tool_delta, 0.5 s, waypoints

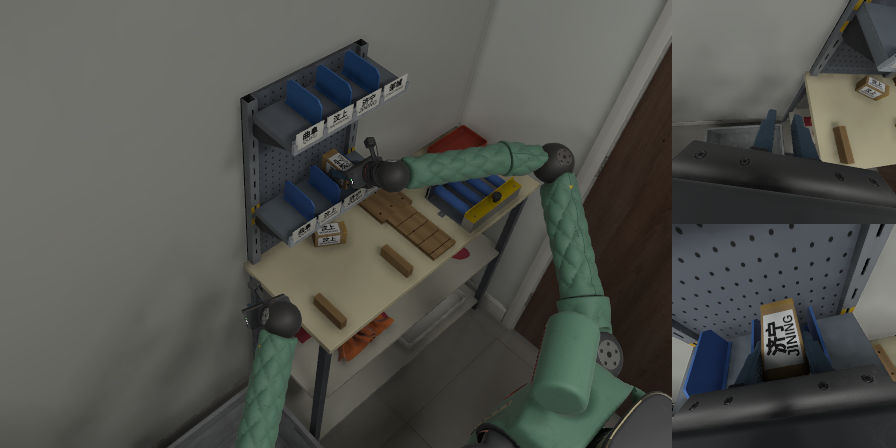R 120 1308 1310, -58 54 61, 73 0 68, 48. L -94 1409 904, -34 71 62, 88 0 48, 22. Base. Camera 1656, 6 76 64, 100 -8 0

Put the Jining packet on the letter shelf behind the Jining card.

R482500518500501500499 L500500499 B500500500
